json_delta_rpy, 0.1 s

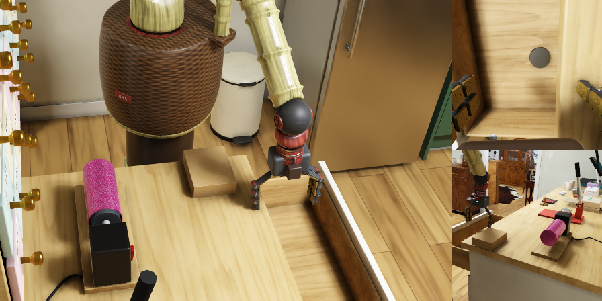R 351 627 6, -5 4 -100, 71 -70 -7, 132. Camera 1478 1037 1186, -67 -35 -65, -52 85 8

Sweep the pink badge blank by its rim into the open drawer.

{"arm": {"position": {"x": 0.8, "y": 0.2, "z": 11.7}}}
